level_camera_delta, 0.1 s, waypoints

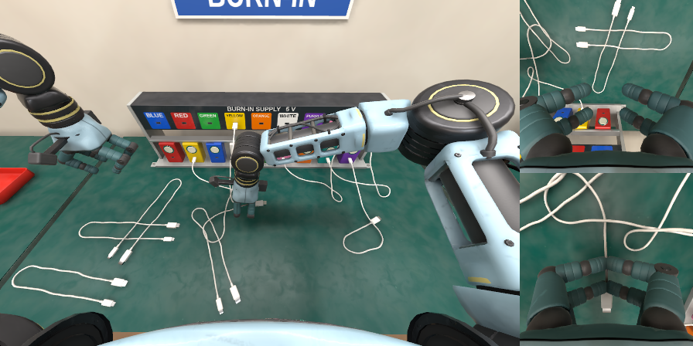R -47 466 261, -11 99 1, 0 -1 100, 0, tips 19 -4 108, 19 6 109, -19 5 109, -19 -5 109. L -344 309 271, 0 100 0, -100 0 -1, 34, tips 19 25 110, 19 -25 109, -19 -25 109, -19 25 110. Base. Head 0 50. Camera 520, 0 77 64, 100 0 0

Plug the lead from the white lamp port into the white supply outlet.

R550430540499440502500t500508493i500486488m500486487r500513487 L499500500500501500501t500500500i500500500m500500500r500500500 B500500500 E500500
